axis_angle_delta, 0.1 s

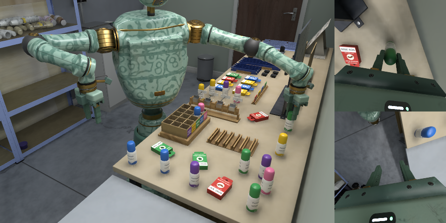R 410 -368 187, 0 1 -100, 86 52 0, 51. L 562 499 84, 0 0 -100, 99 -14 0, 31. Base. Camera 1355 -420 697, -82 31 -48, 37 93 -2

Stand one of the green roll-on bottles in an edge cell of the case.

right position: 0.0 0.0 0.0
left position: 0.0 0.0 0.3; rotation: -0.04 -0.98 0.20 0.1; gripper: 2.6
base: 0.0 0.0 0.0
